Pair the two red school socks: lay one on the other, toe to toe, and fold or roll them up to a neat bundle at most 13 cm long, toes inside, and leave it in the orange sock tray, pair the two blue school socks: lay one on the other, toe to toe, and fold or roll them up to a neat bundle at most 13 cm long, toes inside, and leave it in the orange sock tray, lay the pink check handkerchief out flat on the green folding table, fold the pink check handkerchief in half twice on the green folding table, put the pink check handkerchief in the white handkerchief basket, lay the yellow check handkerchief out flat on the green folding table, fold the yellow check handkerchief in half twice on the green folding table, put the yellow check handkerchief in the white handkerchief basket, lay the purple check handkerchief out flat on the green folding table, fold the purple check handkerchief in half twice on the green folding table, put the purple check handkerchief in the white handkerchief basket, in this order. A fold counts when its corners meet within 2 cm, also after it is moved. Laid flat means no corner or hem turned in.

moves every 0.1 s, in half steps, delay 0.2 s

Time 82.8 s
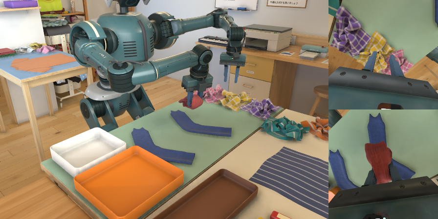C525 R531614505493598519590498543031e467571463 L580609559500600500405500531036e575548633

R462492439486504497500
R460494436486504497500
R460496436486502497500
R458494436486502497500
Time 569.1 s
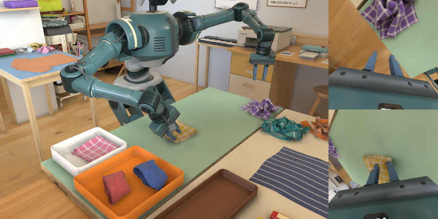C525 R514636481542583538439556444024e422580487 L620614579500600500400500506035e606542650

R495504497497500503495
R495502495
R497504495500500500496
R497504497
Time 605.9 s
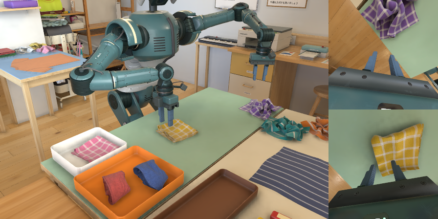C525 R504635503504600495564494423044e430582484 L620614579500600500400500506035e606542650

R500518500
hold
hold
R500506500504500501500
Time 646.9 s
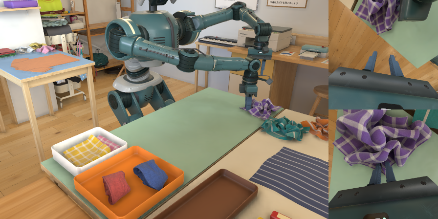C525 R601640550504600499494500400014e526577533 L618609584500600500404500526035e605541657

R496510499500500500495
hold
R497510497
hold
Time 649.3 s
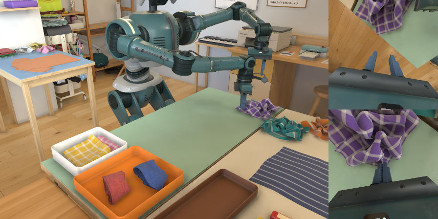C525 R593637546503600499494500400003e521576520 L619609584500600500404500526035e605541657

R484500490 L495506495
R480500489 L496508493500498500500
R475502485 L494510490
R473502485 L492512490
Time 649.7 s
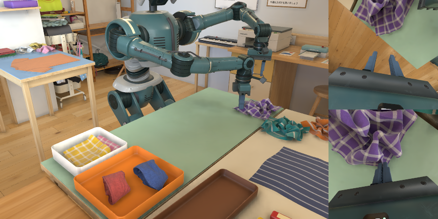C525 R591636544503600499494500400003e520577517 L618610584500600500403500526035e605541656

R471500482 L492512490
R471498482 L492510492
R471500482 L492510490500498502500
R471500484 L492512490
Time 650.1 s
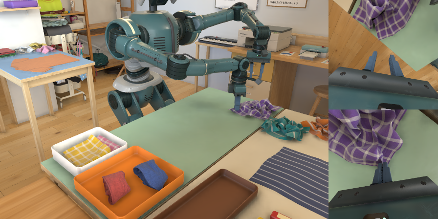C525 R585637541504600499494499400003e515577510 L616612581500600500403500525035e606542654

R471500482502500500500 L492512490
R471500482 L492510490
R471500482 L492510490
R471500484 L492512490500498500500
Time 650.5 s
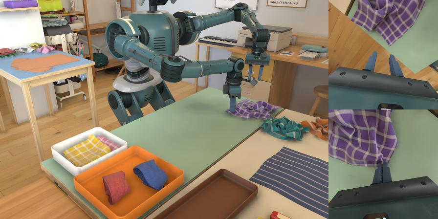C525 R579636537504600500494500400003e510577504 L615615579500600500403500524035e606542652

R471500482 L492512492
R471500482 L492510492e501494490
R475500485 L494508492
R478500488 L494508490
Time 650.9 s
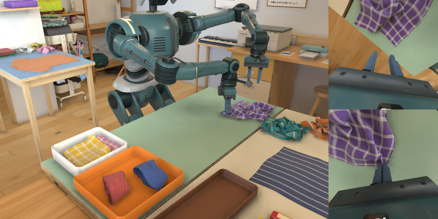C525 R572636533504600500494500400003e505578498 L613617577500600500403500524035e607543649

R482500489 L496508493500498500500
R486500490 L497504495
hold
hold
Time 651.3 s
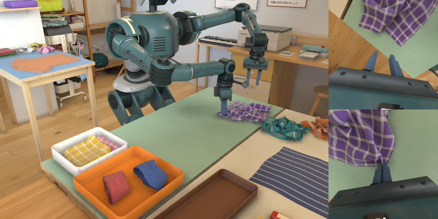C525 R568636530504600500494500400003e500578495 L612619575500600500403500523035e607542647

hold
L493504496498498500500
L483506494498496500503
L476510490500492500500
L472512487500490500500
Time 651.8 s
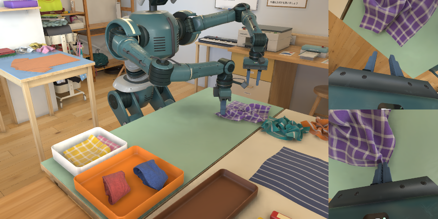C525 R567636530503600500494500400003e499578494 L611619575500600500403500522035e607542647

L470516486498490500500
L469520486498488500500
L469522486498488501500
L470524486498488501500
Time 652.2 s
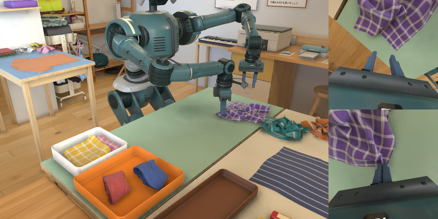C525 R567636530503600500494500400003e499578494 L606622572500600499401500516038e607543644

L474526489498488500500
L476526490500488500500e500500475
L480528491500488502500
L482528491498488501500
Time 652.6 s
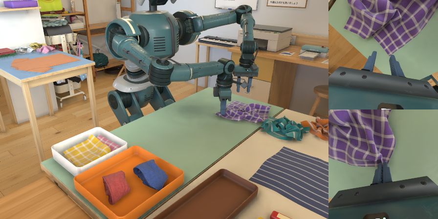C525 R567636530504600500494500400003e499578494 L599627569500600497400501507038e608544640

L485530494
L487532495
L489532495
L491530496
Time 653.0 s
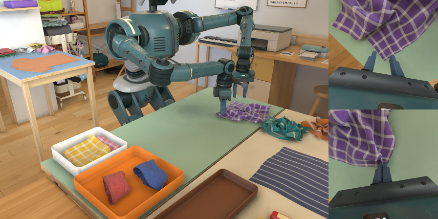C525 R568636530504600500494500400003e499578494 L595633567500600496400500499038e608546635

L495524497e503524495
L497518497e504528501
L500510500
hold
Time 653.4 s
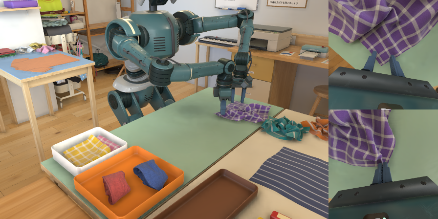C525 R567636530504600500494500400003e499578494 L593640566500600497400500499038e609550633

hold
L500504502
L500504502500500500494
hold
hold
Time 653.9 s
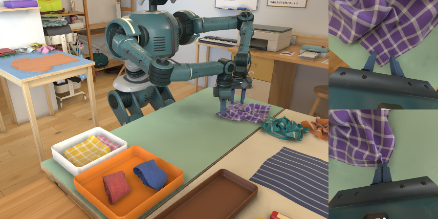C525 R567636530504600500494500400003e499578494 L593641566500600496400500499038e609552633

hold
L499504504500498500493
hold
hold
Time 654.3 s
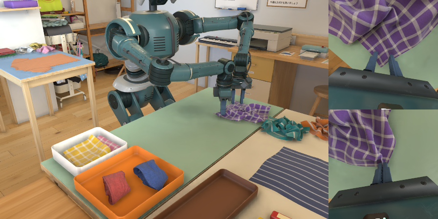C525 R567636530504600500494500400003e499578494 L593641566501600496400501499032e609552633

hold
L501504504501500502494
hold
hold
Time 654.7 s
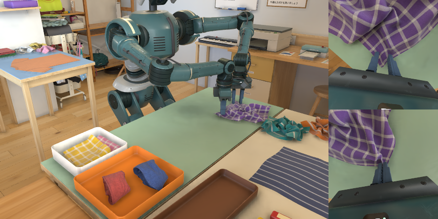C525 R567636530504600500494500400003e499578494 L593641566501600496400501498021e609552633

L499504504
L499504504500500500494
hold
L499504504
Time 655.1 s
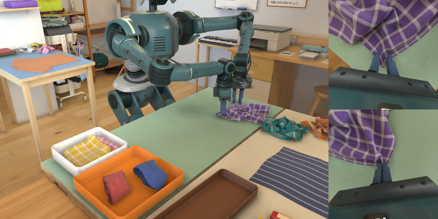C525 R567636530504600500494500400003e499578494 L593641567500600496400500498019e609552634

hold
L501504504502500500495
hold
hold
hold
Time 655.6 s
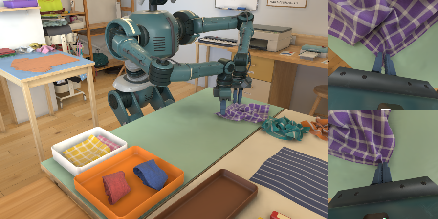C525 R567636530504600500494500400003e499578494 L593641567500600496400500498007e609552634

L499504504500500500495
hold
L499506504
hold
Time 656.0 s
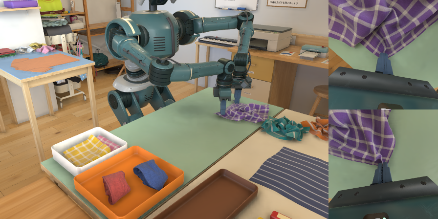C525 R567636530504600500494500400003e499578494 L593641567501600496400500498000e609552634

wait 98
L499500504
L500494502
L500488500
L500482498
L500482498
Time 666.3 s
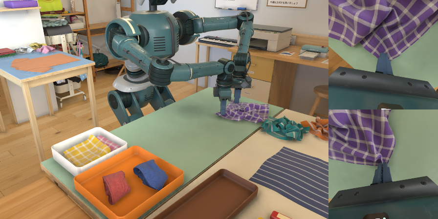C525 R568636530503600500494500400003e499578494 L593640568500600496400500498000e609552634

L500484498
L500486498
L500486498
hold
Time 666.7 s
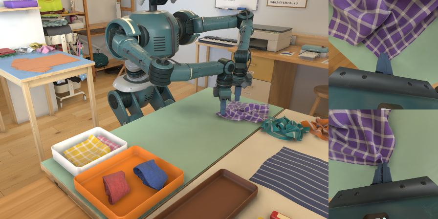C525 R567636530504600500494500400003e499577494 L593637567500600496400500498000e609550635

hold
hold
L498500500500498500507
L498500500500494500509
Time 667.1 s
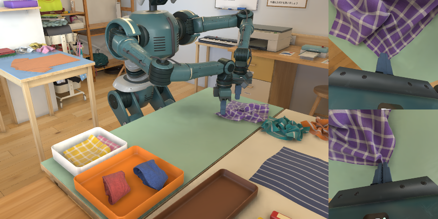C525 R567636530504600500494500400003e499577494 L593635567500600496400500498000e609549636

L496500499500490500500
L494502499500486500507
L494502500500484500500
L496502501500484500507
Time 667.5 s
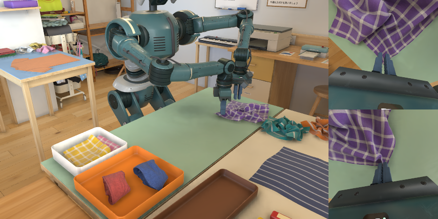C525 R567636530504600500494500400003e499578494 L593635567500600496400500494008e609549635

L496502499500484500500
L496502499500484500506
L496504499500484500500e499494496
L496506501500482500507
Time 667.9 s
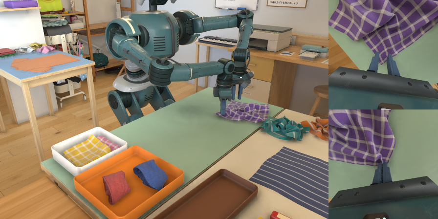C525 R567636530504600500494500400003e499578494 L592635567501600496402500482022e609550635

L498504500500482500500
L500506500500484500504
L500512500500488500500
L498516500500492500500
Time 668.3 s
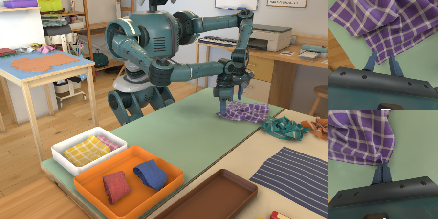C525 R567636530504600500494500400003e499578494 L591636567501600496405500469035e609549634

L500520500
L500520502
L500514502
L500504500500500500500
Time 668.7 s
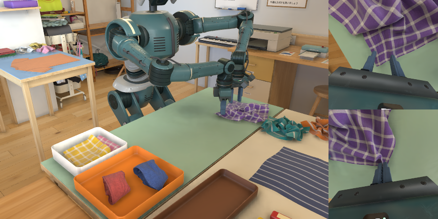C525 R567636530504600500494500400003e499578494 L591639567502600496407500463039e609551633

hold
hold
L498502500500500500492
L499502498500500500490
L497502497500500500490
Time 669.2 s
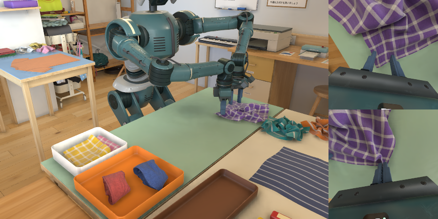C525 R567636530504600500494500400003e499578494 L591641567502600497407500463039e609552633

L496502499500500500490
L496502499500500500490
L496502499500500500490
L496502499
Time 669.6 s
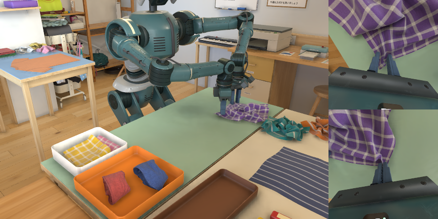C525 R567636530504600500494500400003e499578494 L590641566502600497407501463020e609552632

L496502499500502502495
L496504499500502502495
L498504500500500500500
hold
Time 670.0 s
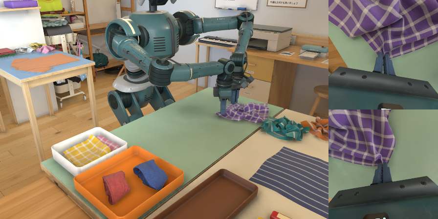C525 R567636530504600500494500400003e499578494 L589641566502600496407500463003e609552632

hold
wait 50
R500498500 L498498500
R500494500 L500492500
R500490500 L502486499
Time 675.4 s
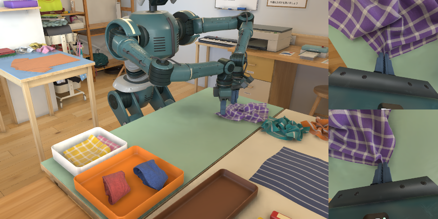C525 R567636530504600500494500400003e499578494 L589641566502600496407500463003e609552631

R500488500 L502482499
R499484498 L503478497
R499482498 L503474495
R500480498 L503470495
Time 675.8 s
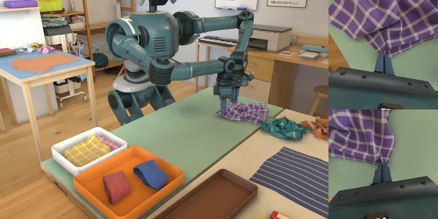C525 R568635530504600500494500400003e499577494 L589638566502600496407500463002e609551632

R500478500 L505468495e496478499
R499472498 L506464493
R499468496 L504460491
R499466496500498498500 L504458491500502502500
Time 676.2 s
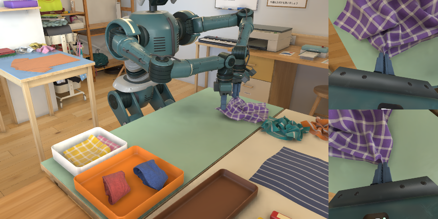C525 R567629530504600500494500400003e499575493 L590631565502600496407500463002e608548633

R497464495503496497500 L505458489498504501500
R494460490503496497500 L503456486496506501500
R493458486503496497500 L501454482493506502500
R493454486503494495500 L501454480493506502500
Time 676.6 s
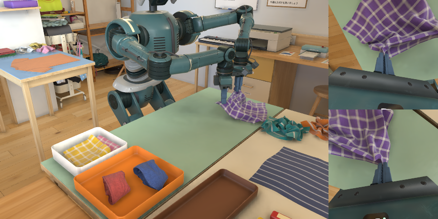C525 R567623529505600501496501400003e498571492 L591623563501600495407499464002e608544634

R494452484503494495500 L500454477495506503500
R492454482505496495500 L498452477495506503500e494480492
R491452479505496495500 L496452474495506503500e494478492
R489454479503496497500 L496456474495506503500
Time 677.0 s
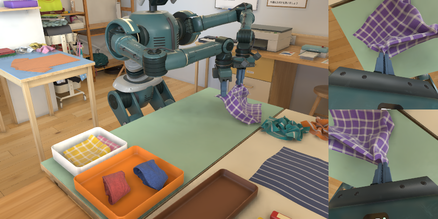C525 R565612525509600504500504400003e495567489 L591611558498600490405495469002e607541635

R489454477503496497500 L494456474495504503500
R489456477 L494458474496502501500
R488458474 L493458471
R488458472 L491458469
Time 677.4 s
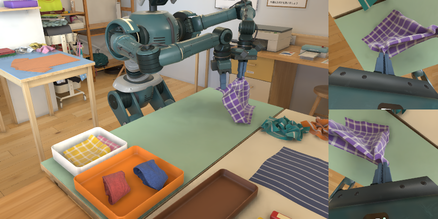C525 R563603521512599507503506400003e490563486 L590602553496599487404493473002e606537633

R487456468 L490456467
R486458466 L486458466
R484458465 L485458463e484474465
R482460465 L485460463
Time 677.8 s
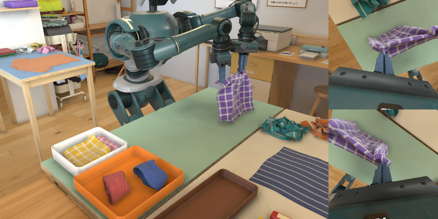C525 R560593515512599507503507400003e487559484 L589593546496599486404492473002e604534627

R482464465 L485464463
R483466463 L485468463
R483470463 L483470463
R480474464e473476493 L482474465
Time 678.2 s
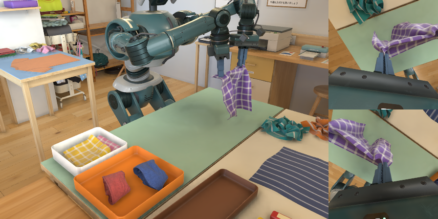C525 R556584506512599507503507400003e482555482 L585583537496599486404492473002e601529619

R480478466e475478494 L482478465
R481480468e479488495 L482480466
R483482469e481494495 L483484469
R483486471e483494496 L485488471
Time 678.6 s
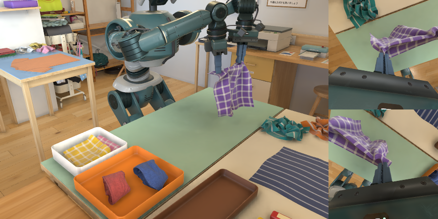C525 R552578498512599507503507400003e477551481 L581578529496599486404492473002e597527611

R486488476e480486497 L484488473
R487492478e476480498 L486490476
R488492481e478484498 L488492481
R490494483 L489494485
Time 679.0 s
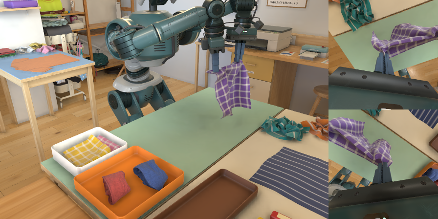C525 R549575493511599507503507400003e473549480 L577575523496599486404492473002e593526605

R491496487 L493496488
R496498493 L496498493
R499498498
hold
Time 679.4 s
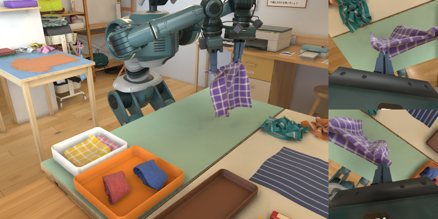C525 R546574489511599507503507400003e470547480 L575574520496599486404492473002e591525601

hold
R500500500500500498500
hold
hold
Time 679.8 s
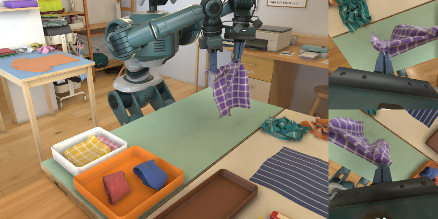C525 R546574489511599507503507400003e470546480 L575574520496599486404492473002e591525601

hold
hold
hold
hold
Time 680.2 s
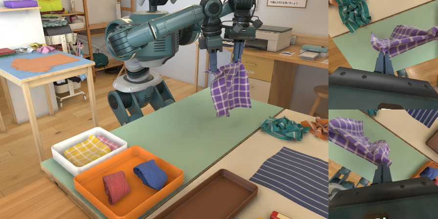C525 R546574489512599507503507400003e470547479 L575574520496599486404492473002e591525601

hold
hold
hold
hold
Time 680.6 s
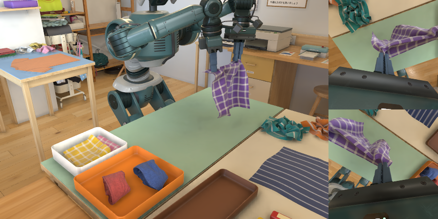C525 R546574489512599507503507400003e470547479 L575574520496599486404492473002e591525601

hold
hold
hold
hold
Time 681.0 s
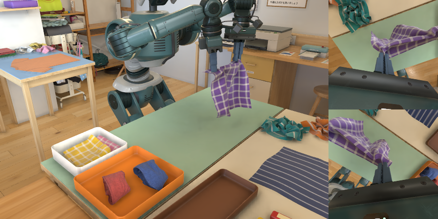C525 R546574489512599507503507400003e470547479 L575574520496599486404492473002e591525601

hold
hold
hold
hold
